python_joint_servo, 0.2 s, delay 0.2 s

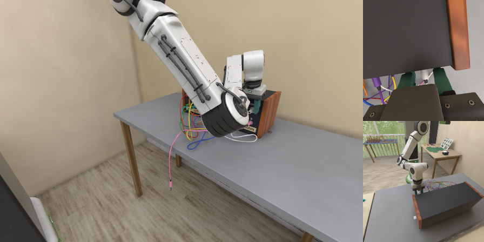R joints 87 39 -95 119 35 -96 27, 762 -181 985, 26 -2 -96, -7 -100 0, 36. Torso joints 599. Base. Camera 18 -404 1289, 67 59 -45, 65 -76 -3
arm.servo_j([1.523, 0.689, -1.652, 2.077, 0.605, -1.673, 0.479])
arm.gripper.move(0.036)
torso.move(0.599)
base.move(0.000, 0.000, 0.000)

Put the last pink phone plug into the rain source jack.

arm.servo_j([1.463, 0.498, -1.468, 2.053, 0.472, -1.787, 0.301])
